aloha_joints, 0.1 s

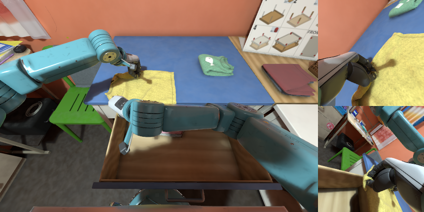R joints 73 5 -78 118 17 -82 43, 450 133 806, 30 10 -95, 59 76 27, 0, tips 14 45 122, 23 56 125, 4 55 124. L joints 96 34 -81 93 54 -65 46, 658 114 809, 2 -1 -100, -95 31 -2, 0, tips 17 -44 121, 24 -58 124, 5 -56 124. Torso joints 141. Base. Head 0 55. Camera 219 0 1180, 57 0 -82, 0 -100 0
[1.673, 0.585, -1.410, 1.620, 0.950, -1.130, 0.795, 0.00, 0.017, -0.044, 0.121, 0.024, -0.058, 0.124, 0.005, -0.056, 0.124, 1.280, 0.085, -1.360, 2.058, 0.293, -1.437, 0.755, 0.00, 0.014, 0.045, 0.122, 0.023, 0.056, 0.125, 0.004, 0.055, 0.124, 0.141, 0.000, 0.000, 0.000, -0.001, 0.959]

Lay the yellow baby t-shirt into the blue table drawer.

[1.706, 0.584, -1.386, 1.579, 1.040, -1.136, 0.692, 0.00, 0.019, -0.068, 0.109, 0.020, -0.039, 0.115, 0.005, -0.047, 0.120, 1.281, 0.085, -1.360, 2.058, 0.294, -1.437, 0.755, 0.00, 0.019, 0.071, 0.108, 0.019, 0.035, 0.115, 0.005, 0.046, 0.120, 0.141, 0.000, 0.000, 0.000, -0.002, 0.958]
